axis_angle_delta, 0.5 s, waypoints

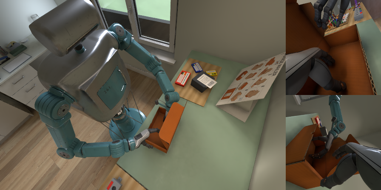R 434 -135 878, 66 18 -73, 23 88 42, 79, tips 15 0 124, 22 94 125, 3 96 125. L 449 -10 778, -17 -15 -97, -52 85 -4, 68, tips 18 -3 124, 21 -87 126, 5 -86 124. Base. Camera 546 -277 1638, -34 43 -84, 89 43 -15

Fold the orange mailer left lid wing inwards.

right position: -3.5 0.8 0.5; rotation: 0.19 0.81 -0.56 6.6; gripper: 7.9; thumb: 0.0 0.0 0.0; index: 0.0 0.0 0.0; middle: 0.1 -0.2 0.0
left position: -0.3 0.2 -1.2; rotation: -0.31 0.55 -0.78 0.3; gripper: 6.6; thumb: -0.2 -0.3 0.0; middle: 0.0 -0.1 0.1
base: 0.0 0.0 0.0
